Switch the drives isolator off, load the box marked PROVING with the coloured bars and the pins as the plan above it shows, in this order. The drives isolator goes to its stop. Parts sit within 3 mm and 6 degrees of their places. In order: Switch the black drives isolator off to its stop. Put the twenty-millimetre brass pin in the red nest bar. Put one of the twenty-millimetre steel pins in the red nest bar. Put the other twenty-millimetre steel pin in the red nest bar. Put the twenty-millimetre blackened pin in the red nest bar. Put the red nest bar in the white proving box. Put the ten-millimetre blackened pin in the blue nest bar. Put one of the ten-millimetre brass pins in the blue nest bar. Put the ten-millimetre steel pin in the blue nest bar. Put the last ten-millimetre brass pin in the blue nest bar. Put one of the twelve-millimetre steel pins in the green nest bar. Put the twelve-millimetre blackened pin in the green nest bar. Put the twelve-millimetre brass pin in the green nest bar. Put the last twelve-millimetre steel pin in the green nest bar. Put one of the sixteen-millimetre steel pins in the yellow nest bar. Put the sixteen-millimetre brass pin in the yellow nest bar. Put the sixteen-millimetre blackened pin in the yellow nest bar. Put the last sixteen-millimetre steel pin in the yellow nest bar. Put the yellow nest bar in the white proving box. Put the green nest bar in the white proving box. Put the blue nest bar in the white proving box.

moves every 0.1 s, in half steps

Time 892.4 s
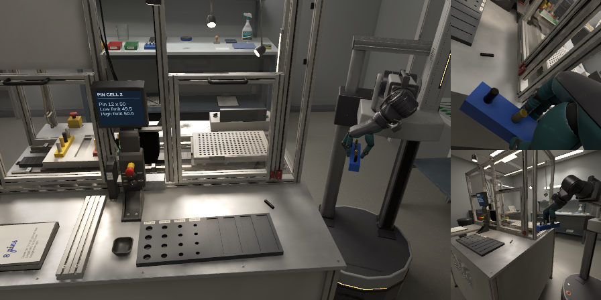C528 R620654534499600498405500533028t514527622i521570623m504570623r488570620l472568607e656608549

B438470529
B436469530
Rt502530487m500489496r500494498 B435469531
B435468531
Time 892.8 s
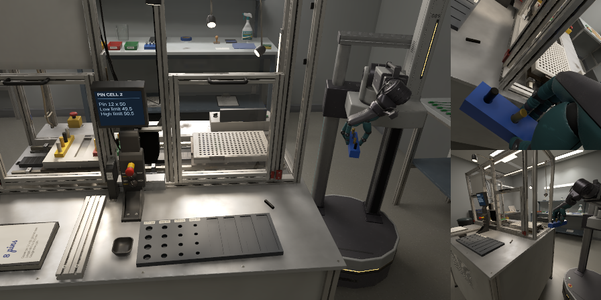C528 R626654558499600498403500524028t515527622i521570623m504570623r488570619l472568607e661608575

B434468532
B433467532
B432467532
Rt502531487i499483496r500495499 B431467533
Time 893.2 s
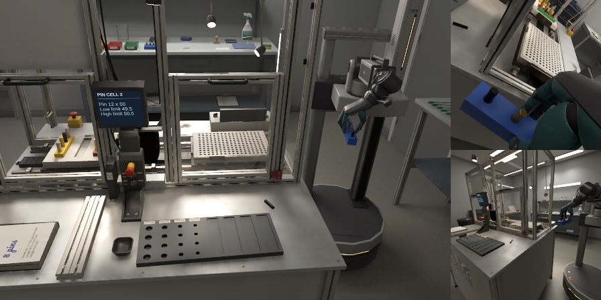C528 R630654583500600498401500514028t515527622i521570623m504570623r488570619l472568607e663608604

B431467533
B432467532
B432467532
B432467533
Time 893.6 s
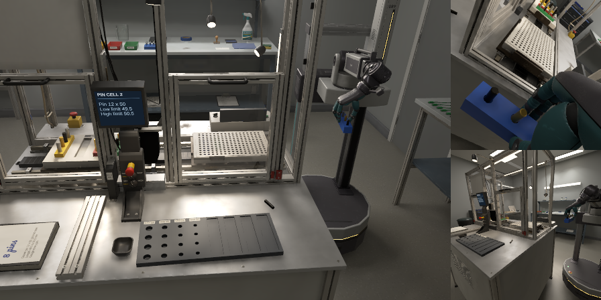C528 R631654609500600498400500504028t515527622i520570623m504570623r487570619l472568607e662608633

B432467533
B433467532
B434468531
B436469531
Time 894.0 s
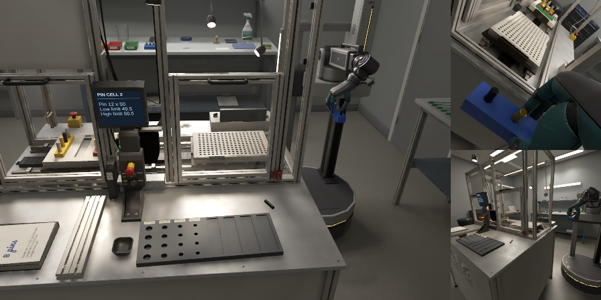C528 R630654635500600498400500495028t515527622i520570623m504570623r487570619l472568607e659608662

B437469530
B438470529
B439471529
B441472528
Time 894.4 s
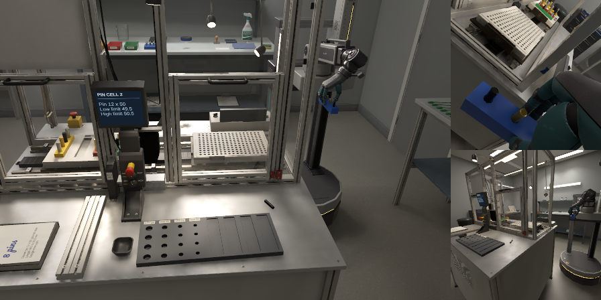C528 R627654658500600498401500486028t515527622i520570623m504570623r487570619l472568607e653608688

B443472527
B445473526
B447475525
B449476524
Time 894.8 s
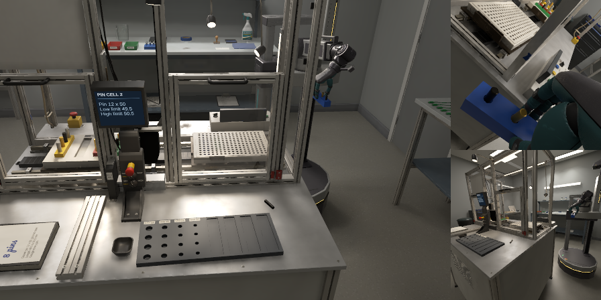C528 R622654678500600498402500478028t515527622i520570623m504570623r487570619l472568607e646608710

B452477523
B455479522
B457480520
Rt502530488 B460481519
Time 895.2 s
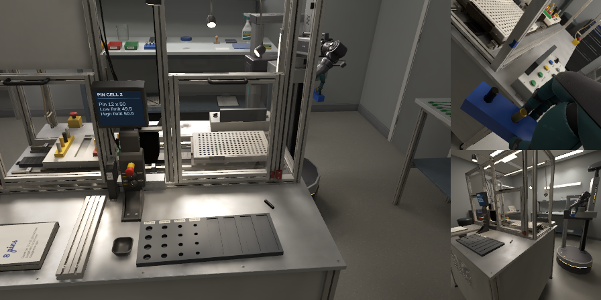C528 R618654694501600498404500472028t515527622i520570623m504570623r487570619l472568607e639608728

B463482518
B466484516
B469486514
B472487513
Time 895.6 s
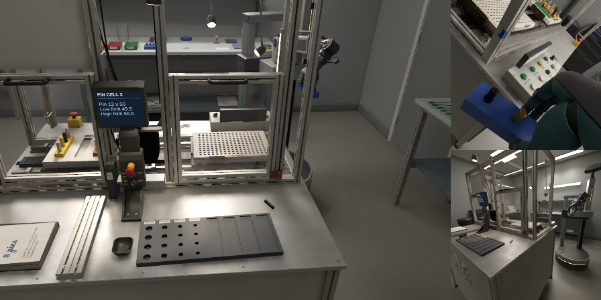C528 R614654705501600498405500468028t515527622i520570623m504570623r487570619l472568607e632608742

B475488512
B479490510
B483492508
B486494507
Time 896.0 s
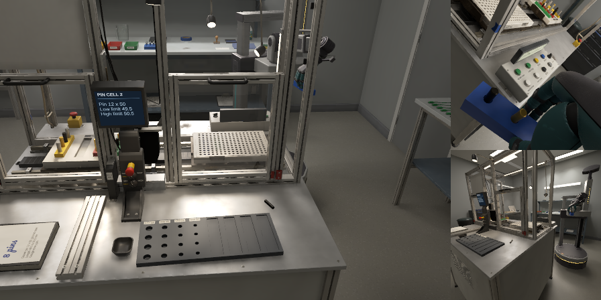C528 R610654713501600498407500464028t515527622i520570623m504570623r487570619l472568607e628608750

B489495505
B493497503
B496498502
hold
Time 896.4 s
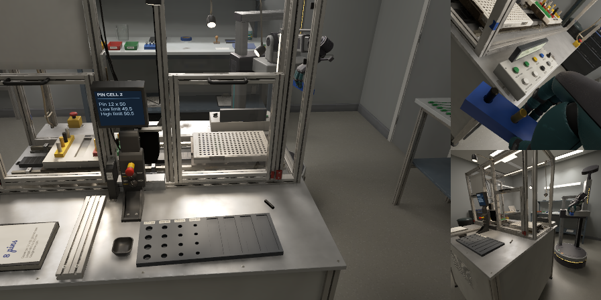C528 R609654715501600498407500464028t515527622i520570623m504570623r487570619l472568607e627608753

hold
hold
hold
B499498500
B498495501
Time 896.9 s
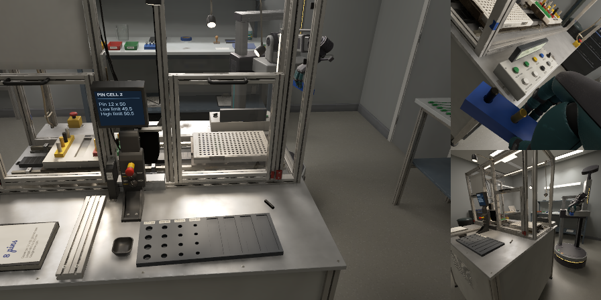C528 R609654715501600498407500464028t515527622i520570623m504570623r487570619l472568607e626608753

B497491502
B496488503
B495484503
B494481503
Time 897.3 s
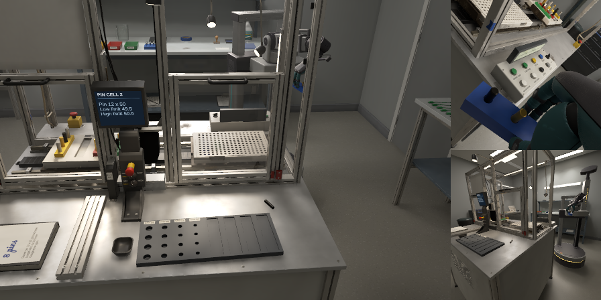C528 R605654715501600498407500463028t515527622i520570623m504570623r487570619l472568607e622608753

B493478504
B492474506
B491471506
B490468506
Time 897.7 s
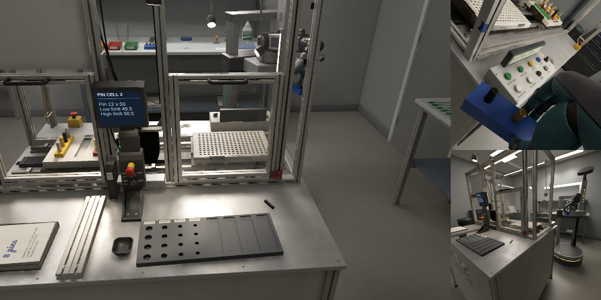C528 R596654714501600498408500461028t515527622i520570623m504570623r487570619l472568607e612608752

B489465507
B488462508
B487459508
B486456509
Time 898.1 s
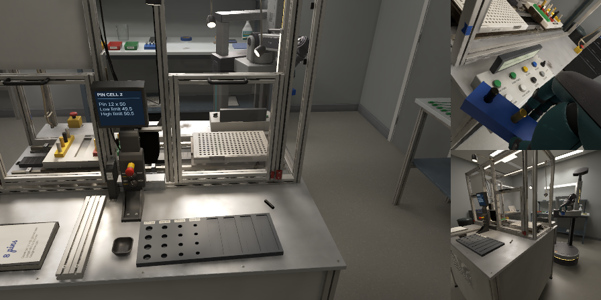C528 R582654712501600498409500459028t515527622i520570623m504570623r487570619l472568607e597608750

B486454509
B485451509
B484449510
B483447511
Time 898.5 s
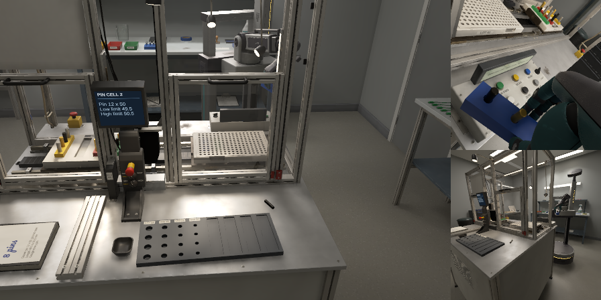C528 R567654709501600498410500457028t515527622i520570623m504570623r487570619l472568607e578608748

B483445511
B482444511
B482442512
B482441512
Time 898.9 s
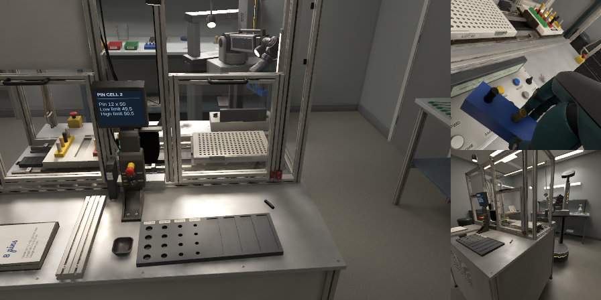C528 R547654706501600498411500454028t515527622i520570623m504570623r487570619l472568607e557608745

B481440512
B481438512
B481437512
B480437513
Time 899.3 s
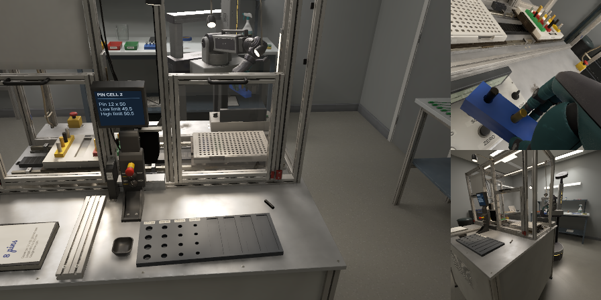C528 R525654701501600498413500451028t515527622i520570623m504570623r487570619l472568607e533608740

B480437513
B480437513
B480437513
B480437512
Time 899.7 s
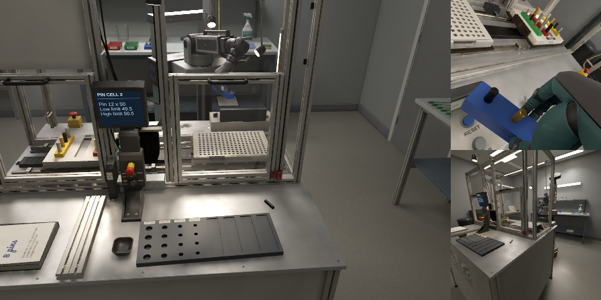C528 R502654695501600498415500447028t515527622i520570623m504570623r487570619l472568607e509608734

B481437512
Rt502529488i500484496r500496499 B481438513
B481439512
B481439512
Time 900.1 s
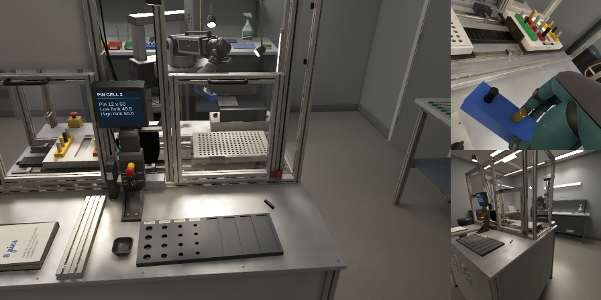C528 R477654687501600498417500444028t515527622i521570623m504570623r487570619l472568607e486608728

B481440512
Rt502531487i500483496 B482442511
B483444511
B483446511
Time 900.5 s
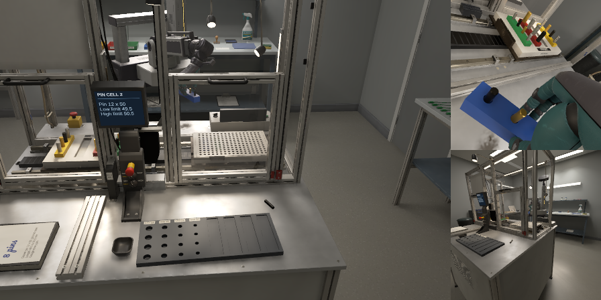C528 R459654681501600498419500441028t515527622i521570623m504570623r487570619l472568607e464608721

B483448511
B484449510
B485451510
B486454509
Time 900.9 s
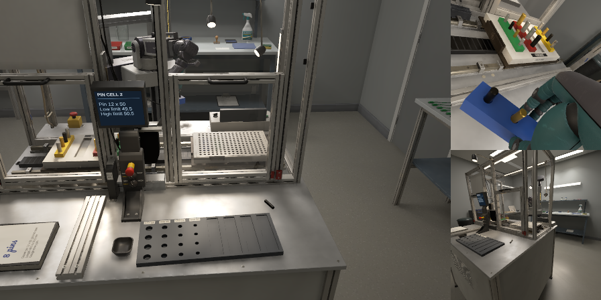C528 R440654673501600498421500439028t515527622i521570623m504570623r487570619l472568607e445608714

B486457508
B487460508
B488462508
B489465507
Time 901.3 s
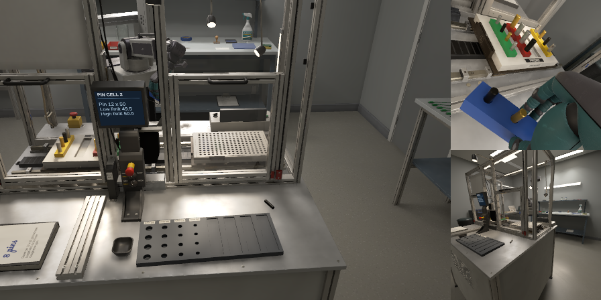C528 R426654667501600498423500437028t515527622i521570623m504570623r487570619l472568607e430608709

B490468506
B491471506
B492474505
B493478505
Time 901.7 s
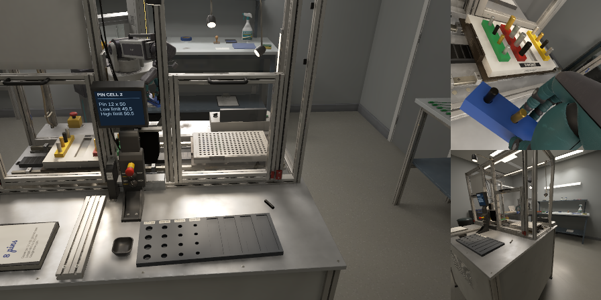C528 R416654663501600498424500435028t515527622i521570623m504570623r487570619l472568607e420608704

B494481504
B495484503
B496488502
B497492502
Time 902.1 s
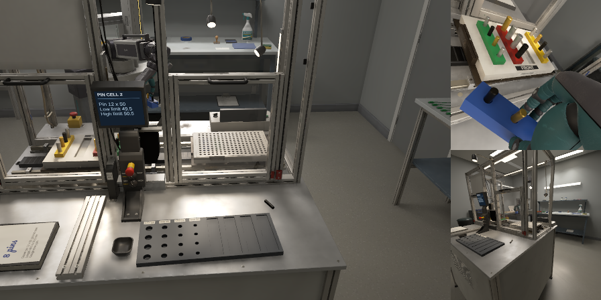C528 R411654660501600498424500435028t515527622i521570623m504570623r487570619l472568607e414608702

B498495501
hold
hold
hold
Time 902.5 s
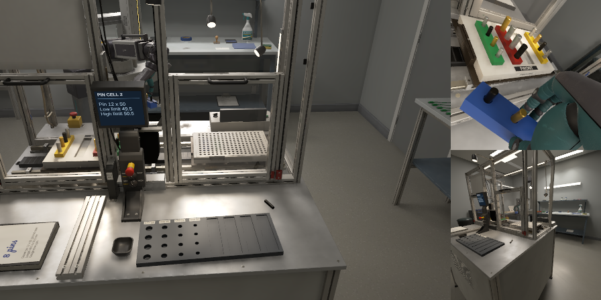C528 R409654660501600498425500434028t515527622i521570623m504570623r487570619l472568607e413608701

R487490480500504500500
R473482460498510501500
R461484442497514503500
R452488431498516504500
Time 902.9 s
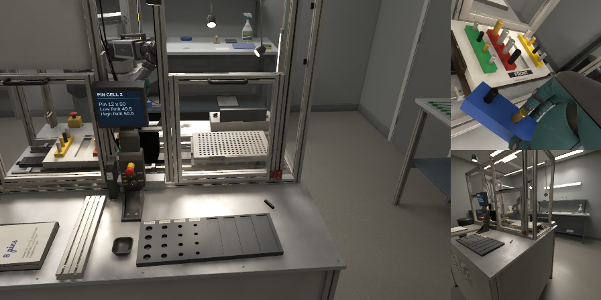C528 R405652654501600498421499438028t515527622i521570623m504570623r487570619l472568607e410606694

R448490426498516504500
R450492425495516504500
R450496425495518504500
R448496426495518504500
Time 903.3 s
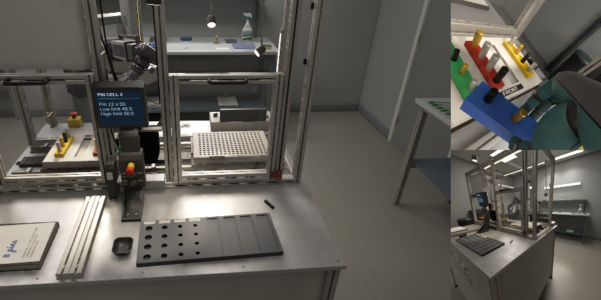C528 R392650637498600496414496450028t515527622i521570623m504570623r487570619l472568607e405605678

R448498426495518504500
R448500426497518503500
R450502425498518504500
R450504425497516505500
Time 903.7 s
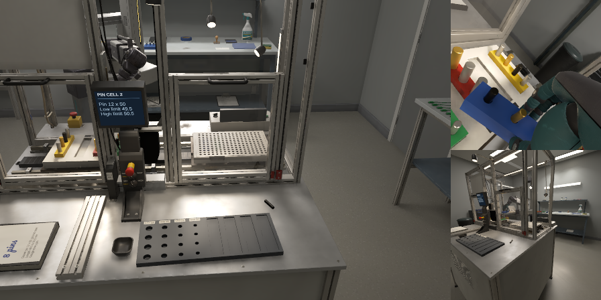C528 R381651621495600495408493462028t515527622i521570623m504570623r487570619l472568607e399606660

R451506426495516504500
R450510428495516504500
R450514428495518504500
R451520429495518504500
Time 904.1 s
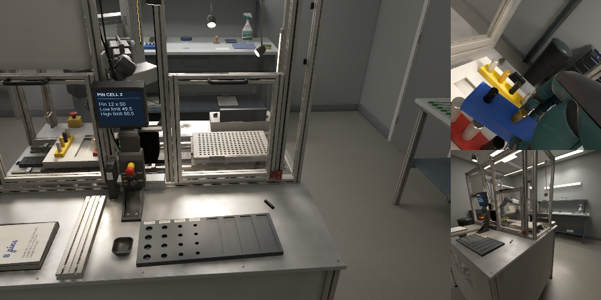C528 R369653605491599493404490475028t515527622i521570623m504570623r487570619l472568607e392608643

R454528429495516504500
R455536434497514503500
R462550443497514503500
R468558454497512503500
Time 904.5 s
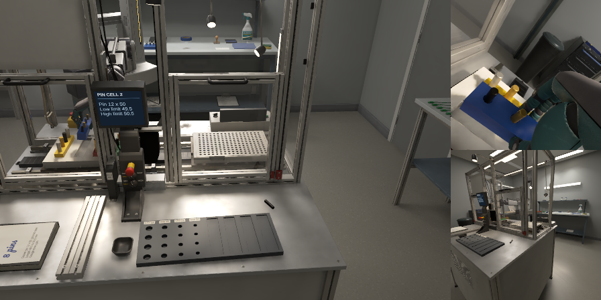C528 R359660592489599492402488485028t515527622i521570623m504570623r487570619l472568607e386616627

R482560471497508503500
R492552486498504501500
R497530497
hold
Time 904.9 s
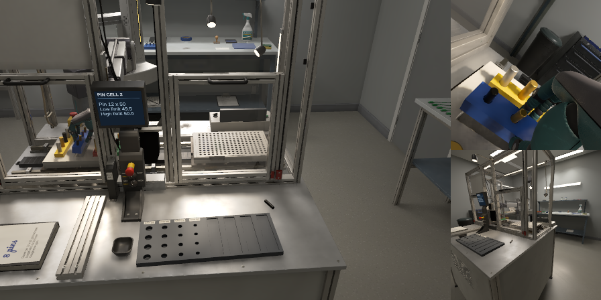C528 R355673587487599492401487490028t515527622i521570623m504570623r487570619l472568607e384626622

hold
hold
hold
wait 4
R504504502
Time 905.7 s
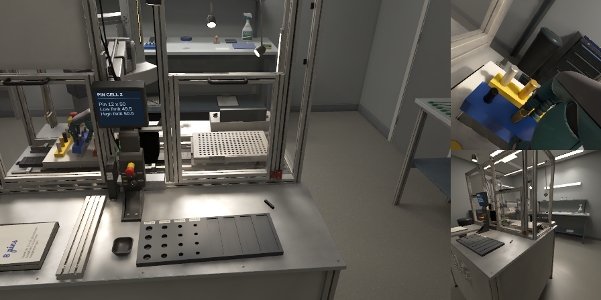C528 R355673587488599492401487490028t515527622i521570623m504570623r487570619l472568607e384626622

R505512503501502502500
R503512503
R503508503500500500500
R505504506
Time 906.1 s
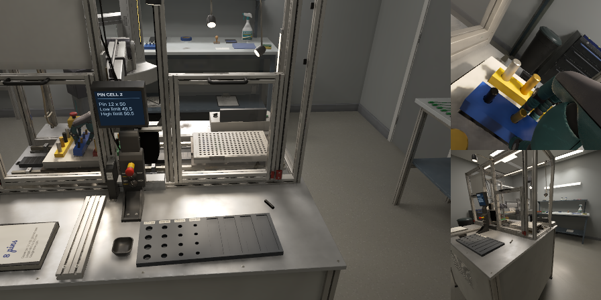C528 R356676588487599492401486491028t515527622i521570623m504570623r487570619l472568607e385629622

R506500508500500497500
R501502504504500489500
R496506501509500480500
R494508499508500481500t502529487i499482495m500488496r501496499
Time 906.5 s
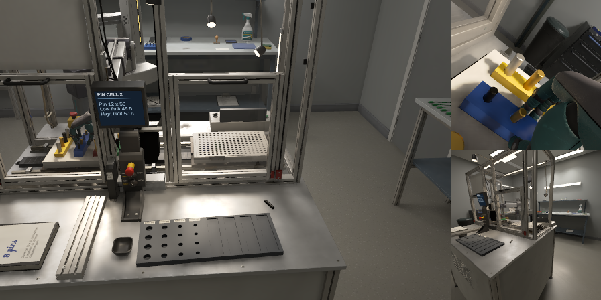C528 R356677588497600496401496490028t515527622i522570623m504570623r487570619l472568607e382627622

R497508500504500489500
R500508500
R502506499t502531487i499481495
R502504499t502532486
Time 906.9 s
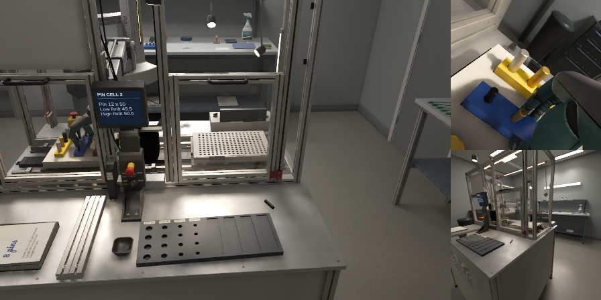C528 R356679588500600497400499490028t515527622i521570623m504570623r488570619l472568607e380628621

hold
R501498502
hold
Rt501525491i499485497m501491497r500497500
Rt500509498i500495499m500497499r500499500
Rt500499500i500501500m500501500r500501500
Rl500501500
R503498500m500501500r500501500l500502500
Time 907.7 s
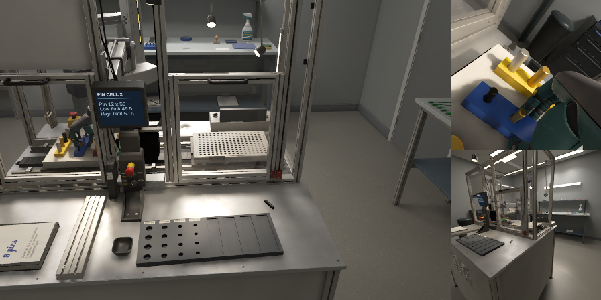C528 R356679588500600497400499490032t516525622i521572623m504572623r488572619l472568607e379628621

R502496499t500500499i500501500m500501500r500501500
R502494499t500498500i500503500m500503500r500503500l500504500
R500476500t500494500i500505500m500504500r500505500l500506500
R503456503m500503500r500503500l501505500
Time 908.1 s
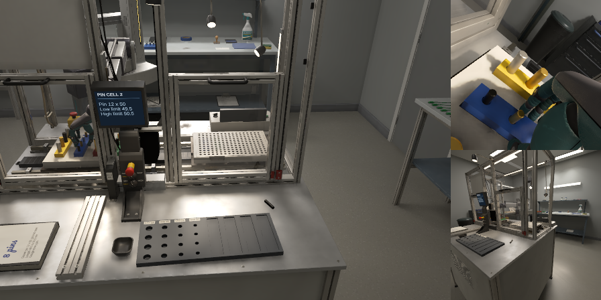C528 R356678588500600497400499490035t515524622i521574623m504574623r488574619l472571608e379626621

R508436517500492500500t500497500m500501500r500501500l500503500
R516424533501484502500i500499500m500499500l500503500
R523428554501476502500
R529440569503470500500i500498500
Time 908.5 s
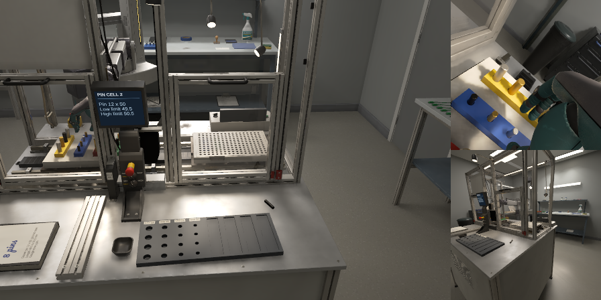C528 R359662595500600497402499479041t515519622i521576623m504575623r488576619l473577607e381613630

R533448576503466500500
R534452578503466500500
R534454578501466502500t500501500
R536456576501466502500
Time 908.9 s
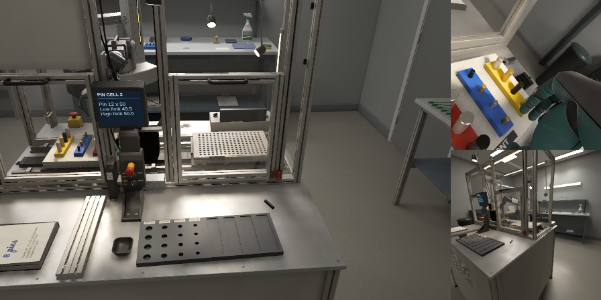C528 R366651612500600498411499455040t515520622i521575623m504575623r488576619l473577607e384604652

R534458575503466500500
R534458575504466499500
R533458576503466500500
R533460573503466500500
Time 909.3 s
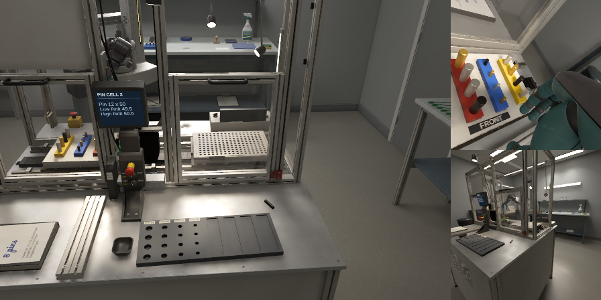C528 R373643626500600499423499436040t515520622i521575623m504575623r488576619l473577607e385597673

R528468560503472500500
R519478543502480499500
R510488522502490499500
R505496506
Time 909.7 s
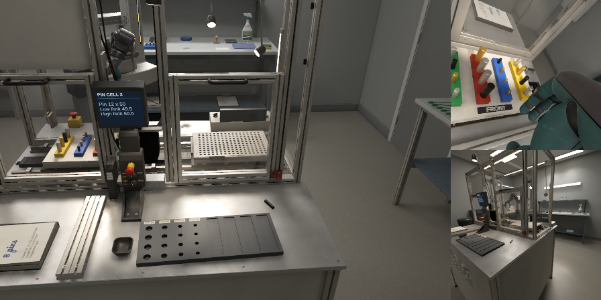C528 R378636639500600500437499423040t515520622i521575623m504575623r488576619l473577607e385593685

hold
hold
hold
hold
R500502497
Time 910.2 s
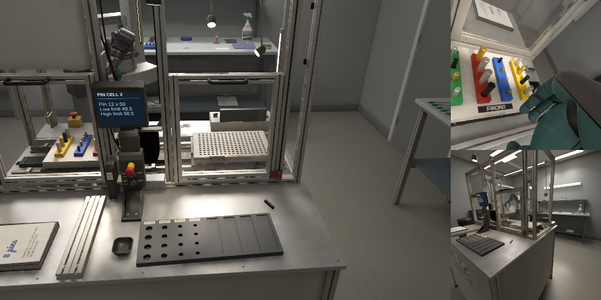C528 R378636639500600500437500423040t515520622i521575623m504575623r488576619l473577607e386593685

hold
hold
R500500497
hold
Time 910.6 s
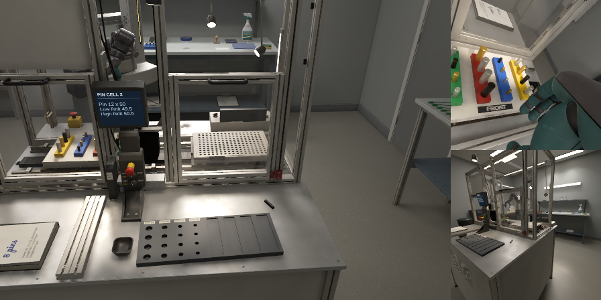C528 R378636638500600500437500423040t515520622i521575623m504575623r488576619l473577607e386593685

hold
hold
hold
hold
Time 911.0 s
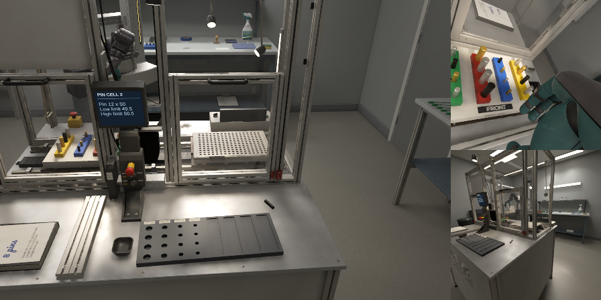C528 R378636638500600500437500423040t515520622i521575623m504575623r488576619l473577607e385593685

done
